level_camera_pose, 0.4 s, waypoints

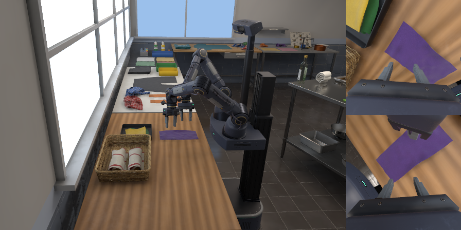R 113 820 1862, 5 94 -33, -87 20 45, 55. L 3 820 1755, -2 98 -20, 79 14 59, 55. Base. Camera 905, 1 39 92, 100 -2 0
R528705715505594467413520545055 L501705689498598480579514559055 B500500500

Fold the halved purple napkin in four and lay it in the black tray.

R522705712502596474402508519059 L507705684500600492594503534058
